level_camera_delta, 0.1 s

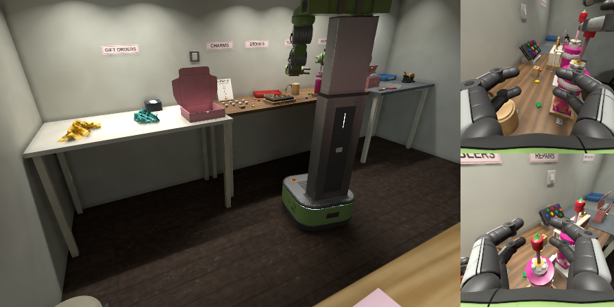R 821 196 2370, 25 16 95, 96 4 -26, 42, tips 19 -29 146, 18 29 147, -18 29 146, -18 -29 147. L 682 287 2391, 71 14 69, 69 0 -72, 54, tips 18 35 135, 18 -34 135, -18 -35 134, -18 35 134. Base. Camera 1319, -1 42 91, 100 3 0

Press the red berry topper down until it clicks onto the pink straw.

R501498501489508503528t500484500i500516500m500516500r500484500 L500500500 B500500500
